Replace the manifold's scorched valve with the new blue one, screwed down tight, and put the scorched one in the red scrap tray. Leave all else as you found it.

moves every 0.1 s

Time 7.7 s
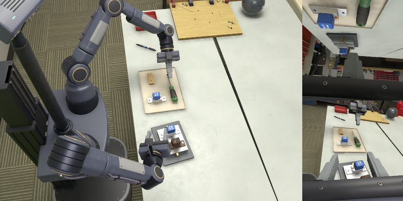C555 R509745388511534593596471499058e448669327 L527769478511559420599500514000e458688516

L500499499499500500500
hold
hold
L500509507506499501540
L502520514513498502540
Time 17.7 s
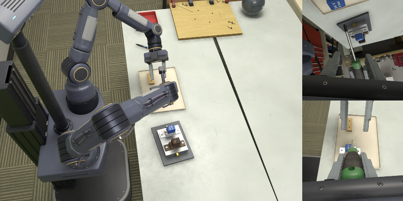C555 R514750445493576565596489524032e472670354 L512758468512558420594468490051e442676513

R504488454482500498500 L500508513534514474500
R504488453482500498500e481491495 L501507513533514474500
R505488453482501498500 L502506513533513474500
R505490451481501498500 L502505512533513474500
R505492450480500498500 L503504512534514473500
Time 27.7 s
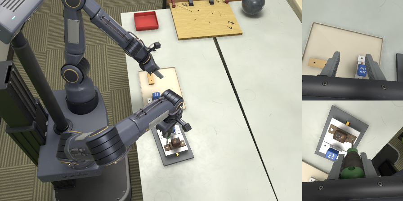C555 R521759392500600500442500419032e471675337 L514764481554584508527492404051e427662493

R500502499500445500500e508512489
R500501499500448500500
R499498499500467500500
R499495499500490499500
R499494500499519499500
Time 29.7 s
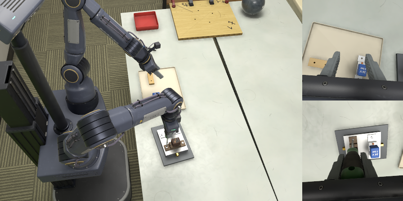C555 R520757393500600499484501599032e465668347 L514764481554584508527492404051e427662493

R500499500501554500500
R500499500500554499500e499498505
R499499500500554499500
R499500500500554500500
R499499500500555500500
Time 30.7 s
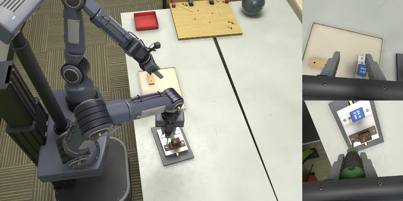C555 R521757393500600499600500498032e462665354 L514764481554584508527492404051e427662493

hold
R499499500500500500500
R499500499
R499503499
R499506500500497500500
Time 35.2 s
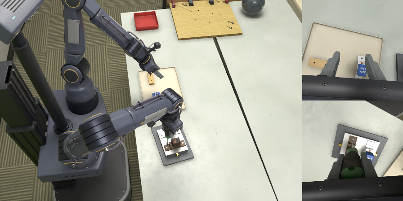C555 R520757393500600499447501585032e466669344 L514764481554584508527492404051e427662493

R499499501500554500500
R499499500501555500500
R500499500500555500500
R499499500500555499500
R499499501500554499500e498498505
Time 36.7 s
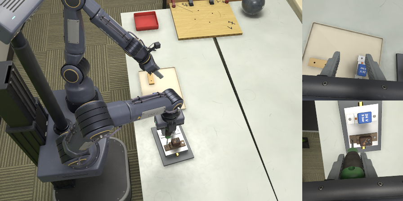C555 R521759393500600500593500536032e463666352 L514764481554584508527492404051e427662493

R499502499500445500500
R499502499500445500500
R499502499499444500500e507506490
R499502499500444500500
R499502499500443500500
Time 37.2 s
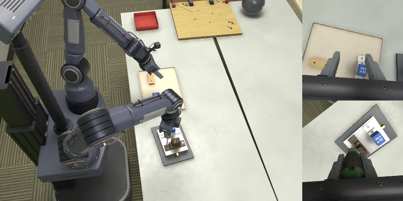C555 R520759393500600500523500597032e465668348 L514764481554584508527492404051e427662493

R499502499500444500500
R499502499499445500500
R499502499499444500500
R499502499500444500500
R499502499500444500500
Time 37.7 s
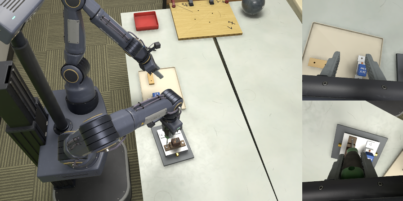C555 R520758393500600500432500573032e467670344 L514764481554584508527492404051e427662493

R499502499500444500500
R499502499500444500500
R499502499500444500500e508508490
R500502499500445500500
R500502499500444500500
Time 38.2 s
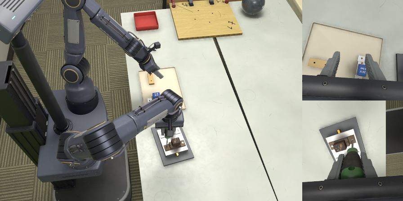C555 R520758392500600500401500484032e469673340 L514764481554584508527492404051e427662493

R500502499500445500500
R500502499499445500500
R500502499499444500500
R500502499500445500500e508511489
R500502499500445500500
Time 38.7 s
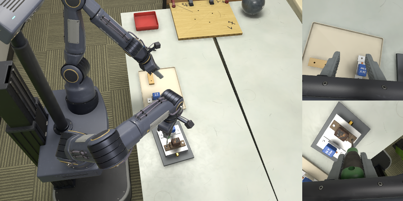C555 R521758392500600500459500409032e472677335 L514764481554584508527492404051e427662493

R500502499500449500500
R499502499500466500500
hold
hold
hold
R499498499
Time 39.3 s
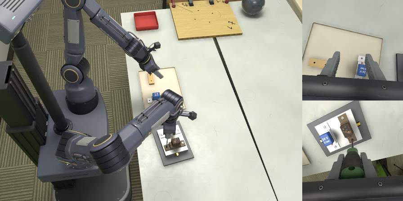C555 R521758392500600500497500400032e474679333 L514764481554584508527492404051e427662493

R499495499500503500500
R499494499500521500500
R499496500499541499500
R499499500499551499500
R498499500500554499500
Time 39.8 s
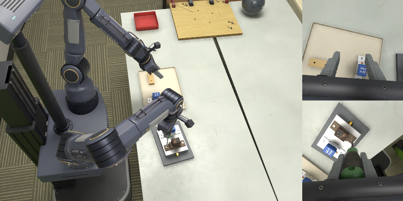C555 R521757392500600499442499418032e472676336 L514764481554584508527492404051e427662493

R498499500501555500500e495494506
R499499500501555500500
R499500500500554500500
R498499500500554500500
R499499500500554499500
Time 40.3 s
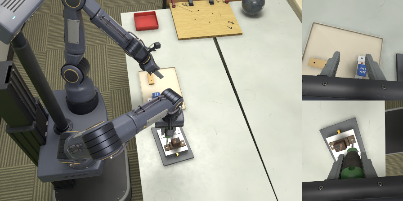C555 R520757392500600500400500504032e468672340 L514764481554584508527492404051e427662493

R499499501500553499500
R499499501500554500500
R499499500500555500500
R499499500500554500500
R499499500500555500500
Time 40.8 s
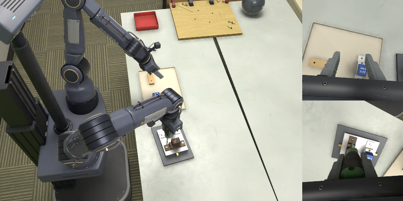C555 R520757393500600499447500585032e466669344 L514764481554584508527492404051e427662493

R499499500500553499500e498497505
R499499500500554499500
R499499500500555499500
R500499501501554500500
R500499501501555500500
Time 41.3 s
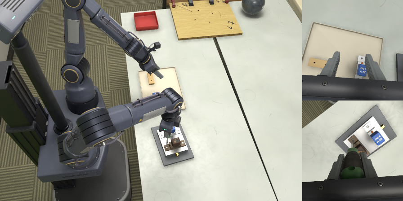C555 R521757393500600500541500591032e464667348 L514764481554584508527492404051e427662493

R500499500500554500500
R499499499500554499500
R499499499500553499500
R499499500500554499500
R500500500500551500500
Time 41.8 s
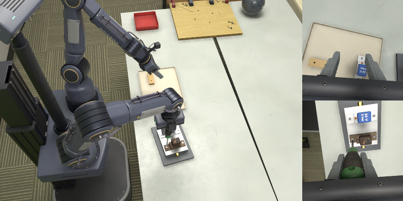C555 R521757393500600499599500516032e462665352 L514764481554584508527492404051e427662493

R500503500500532500500
R499505499500508500500
R498504500500480500500
R499502500500458500500e505504492
R499501500500448500500
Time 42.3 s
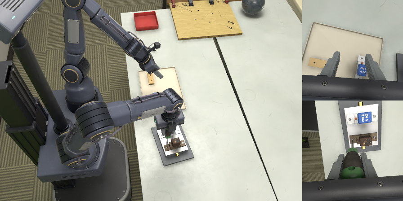C555 R521758393500600499593500536032e463666352 L514764481554584508527492404051e427662493

R499501499500445500500
R499501499500445500500
R499501499500445500500
R499501499500445500500
R499501499499444500500
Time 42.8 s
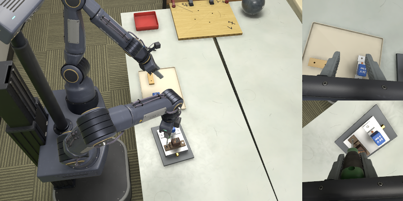C555 R520758393500600500522500597032e465667348 L514764481554584508527492404051e427662493

R499501499499444500500
R499501499500445500500e506506490
R499501499500444500500
R499501499500445500500
R499501499499444500500
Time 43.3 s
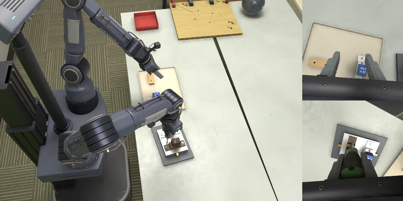C555 R520758393500600500432500573032e467670344 L514764481554584508527492404051e427662493

R499501499499444500500
R499501499500445500500
R499501498500444500500
R500501499499444500500e508509490
R500501499499445500500
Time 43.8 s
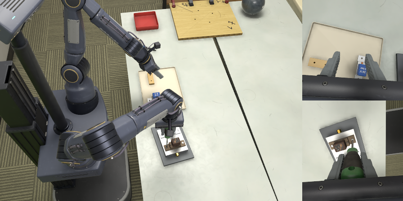C555 R520758393500600499401500483032e469673340 L514764481554584508527492404051e427662493

R500501499500445500500
R500501499500445500500
R500501499499444500500
R500501499499445500500
R500501499500445500500
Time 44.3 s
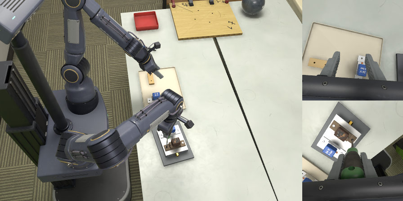C555 R521758393500600500458500409032e472677335 L514764481554584508527492404051e427662493

R500501499500447500500e509512489
R499497499500466500500
R499494499500490500500
R499494499499519499500
R499497500500541499500
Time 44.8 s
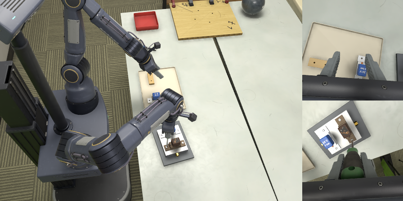C555 R521757392500600499477499403032e473679333 L514764481554584508527492404051e427662493

R499499501500552500500
R499499500500554500500
R499499500500553500500
R498499500500554499500
R498499500500555499500e495494506
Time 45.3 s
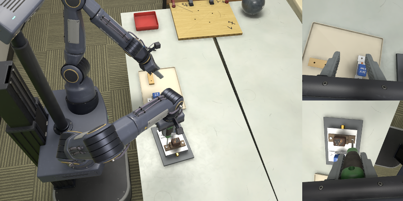C555 R521757392500600499406500465032e470674338 L514764481554584508527492404051e427662493

R498499500500554500500
R499499500500554500500
R499499500500555499500
R499499500500554499500
R499499500501553500500
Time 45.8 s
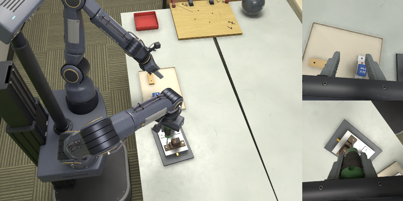C555 R520757392500600499418501558032e467670342 L514764481554584508527492404051e427662493

R499499501501555500500
R499499501500555500500
R499499500500553500500
R499499500500555499500
R499499500500554499500
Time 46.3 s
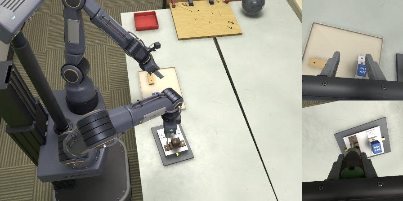C555 R520757393500600499503501600032e465668346 L514764481554584508527492404051e427662493

R499499501500554500500e499499505
R500499500500555500500
R500500500500554500500
R500499500500553499500
R500499500500555499500
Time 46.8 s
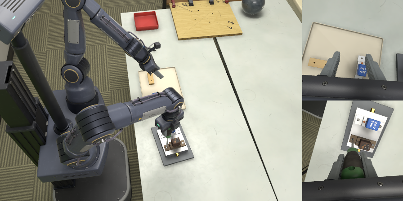C555 R521757393500600499585500553032e463667350 L514764481554584508527492404051e427662493

R499499499500555499500
R499499499500550499500
R499499500500533500500
R499499500500513500500
hold
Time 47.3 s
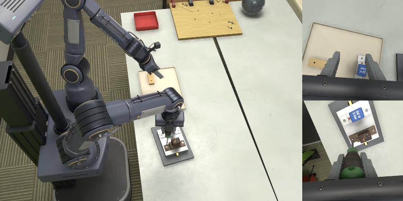C555 R521757393500600499600500497032e462665353 L514764481554584508527492404051e427662493

hold
R499503500
R499506500500496500500
R499505500500478500500
R499502499500459500500
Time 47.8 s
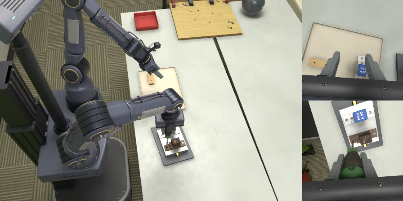C555 R521758393500600499598500517032e463666353 L514764481554584508527492404051e427662493

R499501499500448500500
R499501499500445500500
R499501499500445500500e506505490
R499501500500445500500
R499501499500444500500
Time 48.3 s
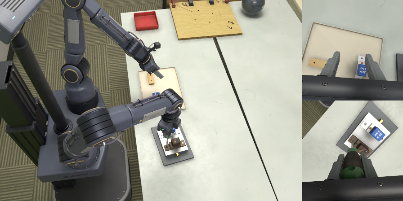C555 R520758393500600500541500591032e465667348 L514764481554584508527492404051e427662493

R499501500500446500500
R499501499500445500500
R499501499499445500500
R499501499500445500500
R499501499500445500500
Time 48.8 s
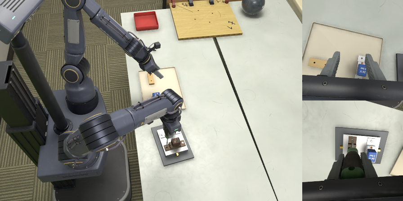C555 R520758393500600500447500585032e466669345 L514764481554584508527492404051e427662493

R499501499500446500500e506507491
R499501499499446500500
R499501499499445500500
R499501499500445500500
R499501499500445500500
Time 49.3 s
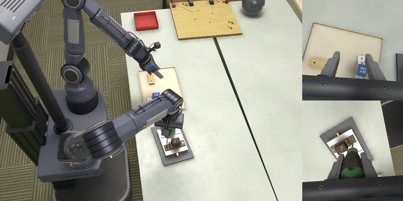C555 R520758392500600500400500503032e469672340 L514764481554584508527492404051e427662493

R500501499500446500500
R500501499499445500500e509510490
R500501499499445500500
R500501499500445500500
R500501499500445500500
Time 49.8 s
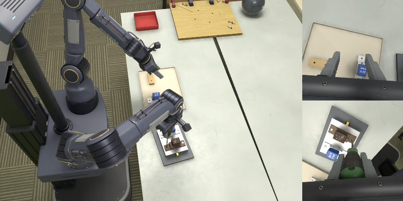C555 R521758392500600500442500418032e472676336 L514764481554584508527492404051e427662493

R499501500500444500500
R499501500500450500500
R499498499500467500500
R499494499500491500500
R499494499499519500500
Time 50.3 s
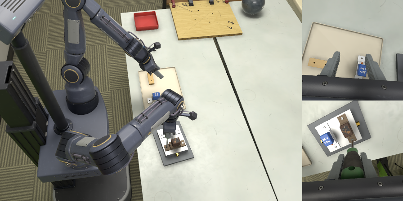C555 R521757392500600500492500400032e474679333 L514764481554584508527492404051e427662493

R499497500499541500500e497494506
R499499501500552499500
R499499500500553499500
R498499500500554499500
R498499500500555500500
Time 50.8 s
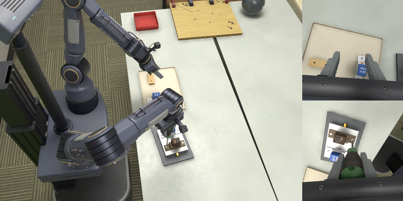C555 R520757392500600499415500447032e471675337 L514764481554584508527492404051e427662493

R498499500500554500500
R499499500500554499500
R499499500500554499500
R499499501501554500500e497496506
R499499501501554500500
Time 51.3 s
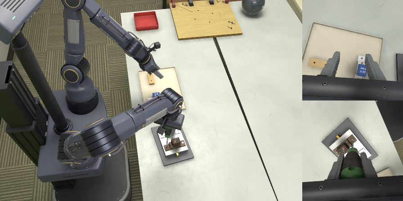C555 R520757393500600500409500541032e468671341 L514764481554584508527492404051e427662493

R499499500500555500500
R499499500500553500500
R499499500500554499500
R499499500500555499500
R499499501500554500500
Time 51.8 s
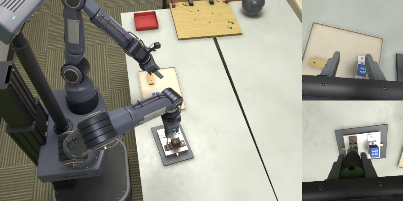C555 R520757393500600499484501599032e465669345 L514764481554584508527492404051e427662493

R499499500500554500500
R499499500500554500500e498498505
R499499500500554499500
R500499500500554499500
R500499500500554499500
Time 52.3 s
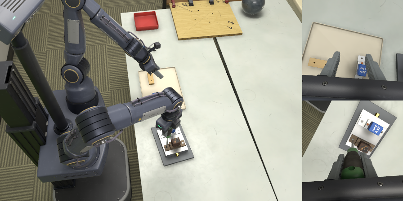C555 R520757393500600499573500568032e464667349 L514764481554584508527492404051e427662493

R500499500501554500500
R500499499501554500500
R499500499500550499500
R499503500500533499500
R499505500500508500500
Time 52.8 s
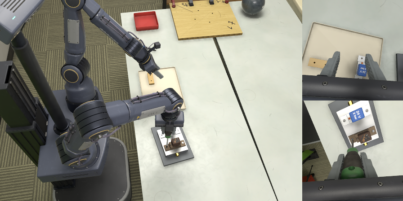C555 R521758393500600500600500498032e462665352 L514764481554584508527492404051e427662493

R499504500500480500500
R499502500500458500500
R499501500500447500500
R499501499500444500500e506505490
R499501499500445500500
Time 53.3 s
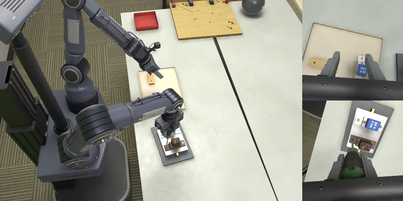C555 R520758393500600500572500569032e464667350 L514764481554584508527492404051e427662493

R499501499500444500500
R499501500499444500500
R499501500499444500500
R499501499500444500500
R499501498500445500500
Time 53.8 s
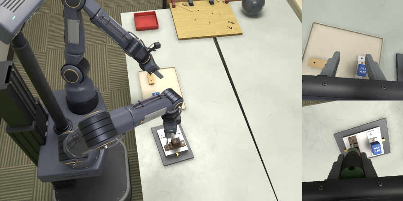C555 R520758393500600500482500598032e466669346 L514764481554584508527492404051e427662493

R499501499500444500500
R499501499500445500500e507507490
R499501499500444500500
R499501499500444500500
R499501499500445500500
